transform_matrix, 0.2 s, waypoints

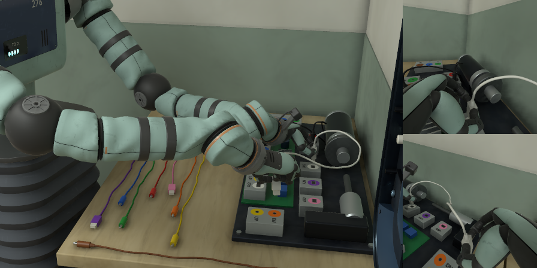R 624 13 976, -14 52 -85, 92 38 8, 6, tips 14 26 90, 15 50 92, 5 38 53. L 632 295 919, 73 20 -65, 26 -97 0, 5, tips 15 -26 90, 15 -50 92, 6 -38 53. Base. Camera 875 -904 1484, -37 84 -40, 91 41 1
right matrix: -0.364 0.921 -0.136 0.624 0.768 0.379 0.516 0.013 0.527 0.084 -0.846 0.976; gripper: 0.006; thumb: 0.014 0.026 0.090; index: 0.015 0.050 0.092; middle: 0.005 0.038 0.053
left matrix: 0.630 0.258 0.733 0.632 0.168 -0.966 0.196 0.295 0.759 0.000 -0.652 0.919; gripper: 0.005; thumb: 0.015 -0.026 0.090; index: 0.015 -0.050 0.092; middle: 0.006 -0.038 0.053
base: 0.000 0.000 0.000

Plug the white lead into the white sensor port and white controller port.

right matrix: -0.364 0.921 -0.135 0.623 0.768 0.380 0.516 0.013 0.526 0.084 -0.846 0.976; gripper: 0.000; thumb: 0.015 0.034 0.086; index: 0.016 0.042 0.088
left matrix: 0.637 0.262 0.725 0.633 0.163 -0.965 0.205 0.295 0.754 -0.013 -0.657 0.915; gripper: 0.000; thumb: 0.017 -0.044 0.080; index: 0.019 -0.032 0.079; middle: 0.006 -0.037 0.054
